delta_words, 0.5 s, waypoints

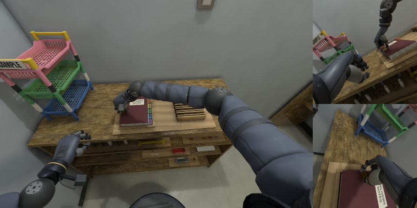R -180 548 431, 0 100 0, -91 0 42, 0, tips 2 36 124, 28 58 125, 7 45 69, -10 42 62, -22 41 56. L -292 510 241, 7 82 57, 7 56 -82, 8, tips 15 -35 124, 21 -58 126, 4 -58 125, -12 -59 122, -28 -61 109. Base. Head -8 48. Camera 612, 0 75 66, 100 0 0

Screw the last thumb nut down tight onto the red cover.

R right 0 tipaway 0 close 1t517511496i492490496m500500499r500500500l500500500 L right 0 cw 1t500500500i500501499m500500500r500499500l500500500 B500500500 E500499
